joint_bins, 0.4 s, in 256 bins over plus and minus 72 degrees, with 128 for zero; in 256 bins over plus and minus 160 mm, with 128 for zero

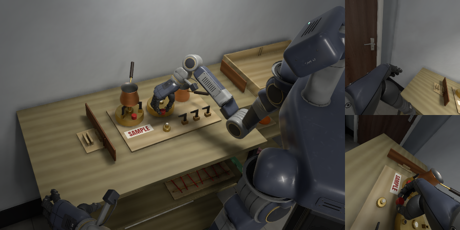R joints 38 31 -15 85 40 -94 -51, 513 -310 89, -1 0 -100, 78 62 -1, 16, tips 15 32 124, 24 63 125, 6 62 124, -10 43 56, -22 41 51. L joints 42 32 -2 99 60 -89 10, 521 311 268, 31 -72 -62, -95 -24 -20, 96, tips 15 12 123, 21 -106 124, 4 -106 125, -13 -107 122, -28 -104 102. Torso joints 577. Base. Camera 160 736 1052, 21 -72 -67, -93 -35 8

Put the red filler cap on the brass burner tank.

133 157 124 79 147 109 67 3 128 128 128 128 128 128 128 128 128 128 128 128 128 128 128 128 128 128 128 128 128 128 255 128 128 128 128 128 128 128 128 128 128 128 128 128 128 128 128 128 128 128
